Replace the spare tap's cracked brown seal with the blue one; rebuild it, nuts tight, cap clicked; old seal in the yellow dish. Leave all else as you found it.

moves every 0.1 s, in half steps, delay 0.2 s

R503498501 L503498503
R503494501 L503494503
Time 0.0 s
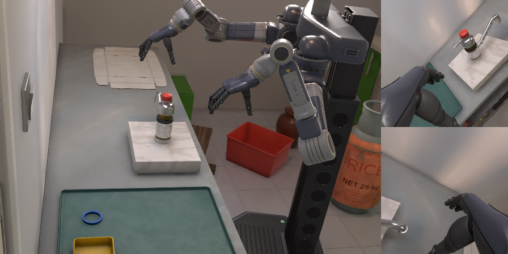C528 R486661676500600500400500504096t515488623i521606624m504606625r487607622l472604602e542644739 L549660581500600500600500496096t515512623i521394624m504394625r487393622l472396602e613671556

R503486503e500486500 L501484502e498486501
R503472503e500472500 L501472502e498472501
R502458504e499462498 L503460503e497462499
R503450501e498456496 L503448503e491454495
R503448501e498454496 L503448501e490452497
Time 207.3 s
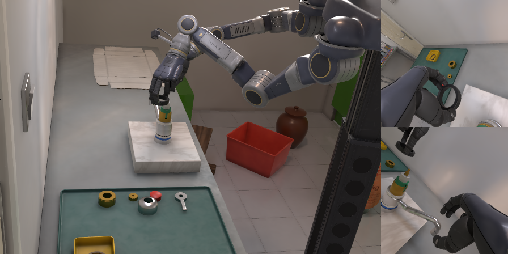C528 R500674661471594482420466450046t515516624i524577626m506578626r490540567l478540559e602622720 L495663601500600500543500590049t515484624i524420625m506421625r490457556l478458551e573645597

L512538540
L507552517
L503552503502500499500
L501540497
L501520497
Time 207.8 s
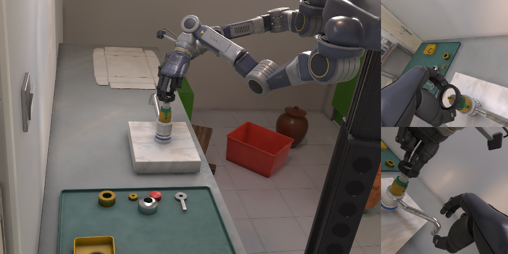C528 R500674661471594482420466450046t515516624i524577626m506578626r490540567l478540559e602622720 L499670618500600499541501591049t515484624i524420625m506421625r490457556l478458551e574640602

hold
L503498497
hold
hold
L503500497
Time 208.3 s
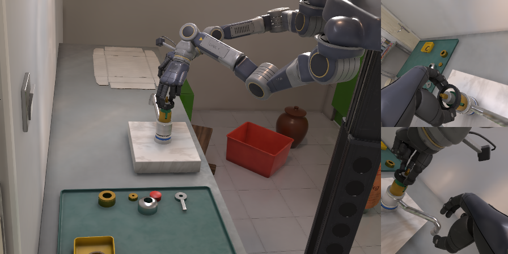C528 R500674661471594482420466450046t515516624i524577626m506578626r490540567l478540559e602622720 L499676618500600500541500591049t515484624i524420625m506421625r490457556l478458551e575642601

L503504497
L506508498
L506510498
L503510497
L501510497
L501510497
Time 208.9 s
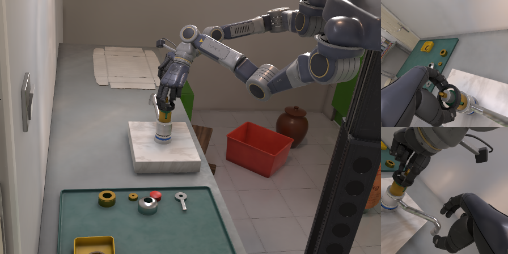C528 R500674661471594482420466450046t515516624i524577626m506578626r490540567l478540559e602622720 L499678618500600500541500591049t515484624i524420625m506421625r490457556l478458551e575643600

L501510497
L503510497
L503510497
L503508497
L501510497
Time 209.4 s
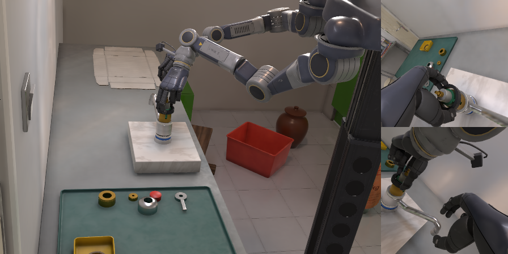C528 R500674661471594482420466450046t515516624i524577626m506578626r490540567l478540559e602622720 L499681618500600500541500591049t515484624i524420625m506421625r490457556l478458551e575644600

L501510497
L503510497
L504510498
L504510498
L501510497
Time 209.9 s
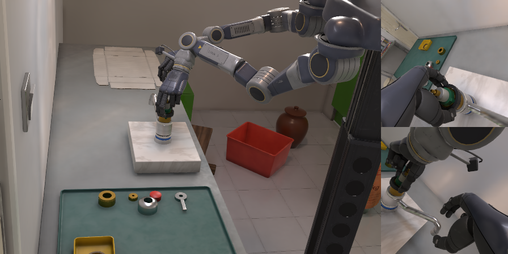C528 R500674661471594482420466450046t515516624i524577626m506578626r490540567l478540559e602622720 L499684618500600500541500591049t515484624i524420625m506421625r490457556l478458551e576645599

L501510497
L501510497
L503510497
L503508497
L504504498
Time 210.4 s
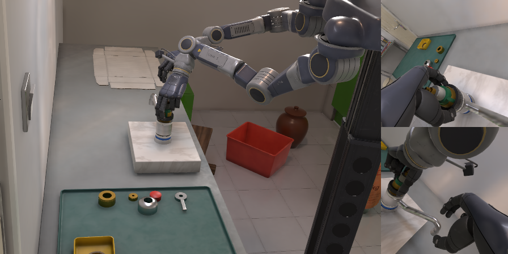C528 R500674661471594482420466450046t515516624i524577626m506578626r490540567l478540559e602622720 L499687618500600500541500591049t515484624i524420625m506421625r490457556l478458551e576645599

hold
hold
L501498497500524500500
L503498497500552500500
L502500495503582501500e554566463
